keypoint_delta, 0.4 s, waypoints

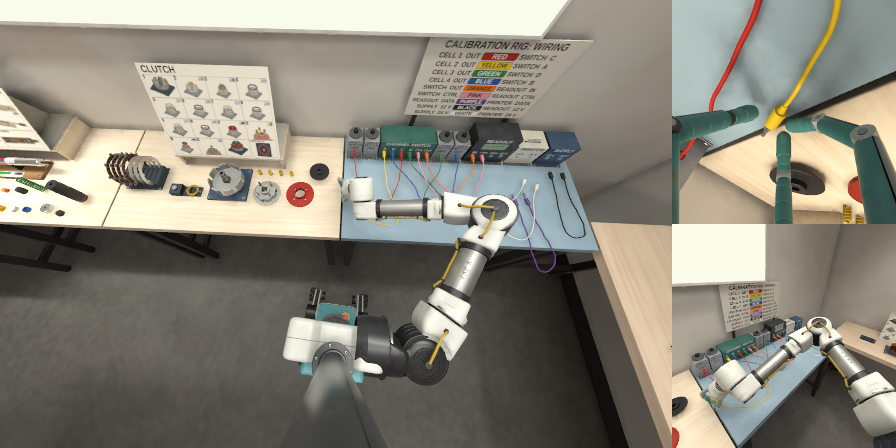R 34 892 519, -17 85 50, -95 0 -31, 23, tips 0 -36 199, 7 4 199, -8 4 199. Base. Camera 916, 0 93 36, 100 0 0

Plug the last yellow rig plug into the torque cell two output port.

R500515499495501499504501501t500500500i500500500m500500500 B500500500
